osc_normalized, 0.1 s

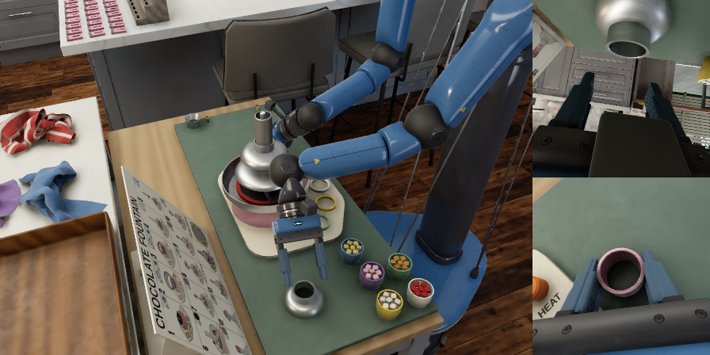R 509 -232 35, 59 -50 -64, -64 -76 0, 49. L 597 319 105, 13 76 -64, -98 17 0, 63. Base. Camera 845 814 835, -25 -72 -64, -93 36 -3

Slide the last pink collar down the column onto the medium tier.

[0.001, 0.001, 0.004, 0.000, 0.000, 0.000, 0.81, 0.000, 0.000, 0.000, 0.000, 0.000, 0.000, -0.34, 0.000, 0.000, 0.000]
